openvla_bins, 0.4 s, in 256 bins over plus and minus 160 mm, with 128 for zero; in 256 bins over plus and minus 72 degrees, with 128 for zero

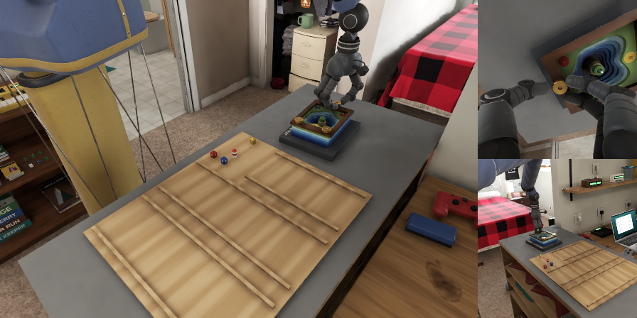R 319 -176 992, 4 78 63, -92 28 -28, 25, tips 0 -24 159, 15 23 160, -15 22 160. Camera 1438, -4 -78 -63

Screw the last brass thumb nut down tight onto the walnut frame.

127 127 129 125 64 76 41 128 128 128 128 128 128 128 128 128
